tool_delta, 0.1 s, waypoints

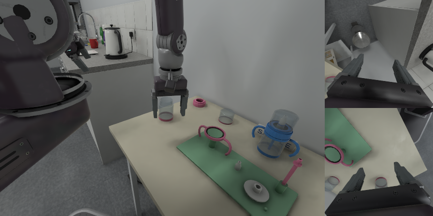R 24 270 430, 0 100 1, -99 0 -13, 84. L -371 178 739, 18 86 48, -17 -45 88, 84. Base. Camera 399, 0 51 86, 100 0 0

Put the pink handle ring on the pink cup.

R524434510501501477500 L442495533482482554500 B500501500
